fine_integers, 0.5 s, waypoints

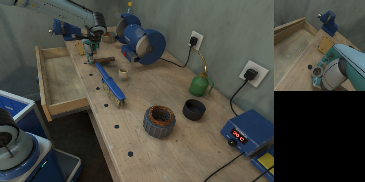R 361 501 908, 0 0 -100, -71 71 0, 20, tips 17 29 148, 19 80 149, 8 53 75, -11 49 67, -26 48 61. Camera 815 -197 1378, -18 75 -64, 95 30 9
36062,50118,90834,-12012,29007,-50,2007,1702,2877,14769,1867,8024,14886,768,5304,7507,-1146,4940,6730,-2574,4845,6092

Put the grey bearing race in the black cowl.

35042,49058,93618,-12020,29005,-50,515,2231,6776,13369,2417,4318,13374,769,5300,7501,-1243,5121,6654,-2566,5023,6010
